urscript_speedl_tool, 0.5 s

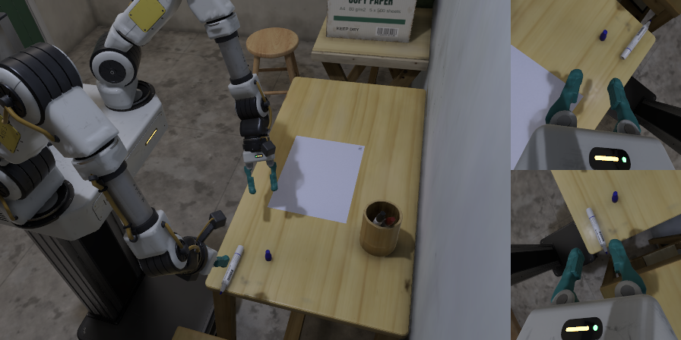R -155 738 485, 25 83 50, 86 5 -50, 36. L -51 762 692, 7 79 -61, -99 0 -10, 36. Camera 1634, -6 71 70, 100 9 0

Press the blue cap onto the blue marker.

speedl(in_tool([-0.017, -0.006, 0.134, 0.09, -0.18, -0.28]), a=5) # right
rq_move(128) # right
speedl(in_tool([0.061, 0.011, 0.161, -0.16, -0.04, 0.19]), a=5) # left
rq_move(128) # left
